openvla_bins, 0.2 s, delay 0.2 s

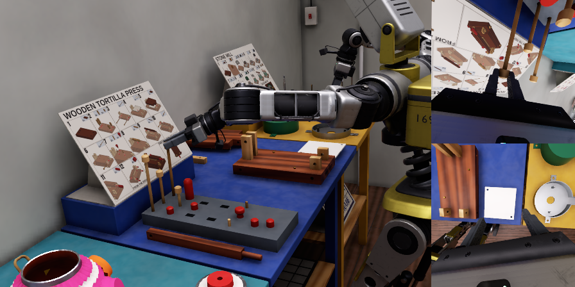R 438 -191 1688, -24 89 39, 23 -34 91, 79. L -143 0 1362, -89 42 14, 3 37 -93, 20. Base. Camera 643, -9 -94 -33

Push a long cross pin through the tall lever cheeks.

128 128 128 128 128 128 184 127 111 121 128 128 128 0 128 128 128
